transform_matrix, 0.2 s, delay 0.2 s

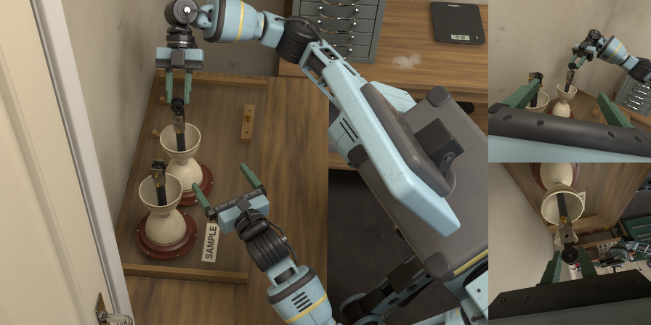R 470 -539 333, 32 63 -71, -89 45 0, 31. L 468 -272 323, 9 -100 3, -100 -9 -1, 110. Base. Camera 822 651 1523, -27 -60 -76, -92 40 1
right matrix: -0.318 -0.894 0.316 0.470 -0.634 0.448 0.630 -0.539 -0.705 0.000 -0.709 0.333; gripper: 0.031
left matrix: -0.008 -0.996 0.093 0.468 0.033 -0.094 -0.995 -0.272 0.999 -0.005 0.034 0.323; gripper: 0.110
base: 0.000 0.000 0.000

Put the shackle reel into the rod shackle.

right matrix: -0.318 -0.894 0.315 0.470 -0.634 0.448 0.630 -0.539 -0.705 0.001 -0.709 0.312; gripper: 0.028
